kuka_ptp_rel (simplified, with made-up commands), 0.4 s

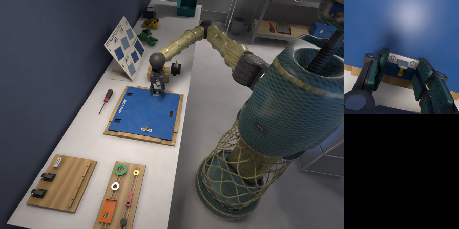R joints 102 116 74 132 -98 -89 -27, 353 -598 50, 0 0 -100, 70 -72 0, 53. Torso joints 675. Base. Camera 828 136 873, -41 -49 -77, -81 59 5

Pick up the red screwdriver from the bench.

PTP_REL {A1 2.13, A2 -2.48, A3 3.89, A4 -4.90, A5 4.81, A6 -2.27, A7 -2.65}
GRIP(64.8)
